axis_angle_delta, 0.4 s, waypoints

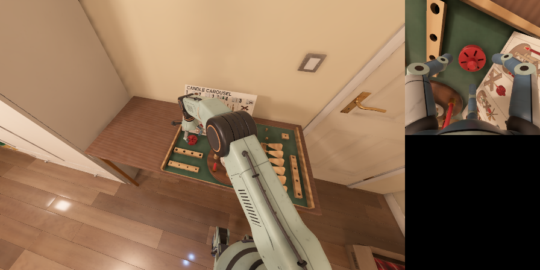R 505 417 75, 0 0 -100, 99 -16 0, 82, tips 0 -49 147, 42 24 146, -42 24 146. Base. Camera 43 228 743, 57 15 -81, 25 -97 0

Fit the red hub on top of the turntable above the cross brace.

position: 0.0 -0.1 -0.8; rotation: 0.53 -0.84 0.13 0.1; gripper: 8.2; thumb: 0.0 0.0 0.0; index: 0.0 0.0 0.0; middle: 0.0 0.0 0.0
base: 0.0 0.0 0.0
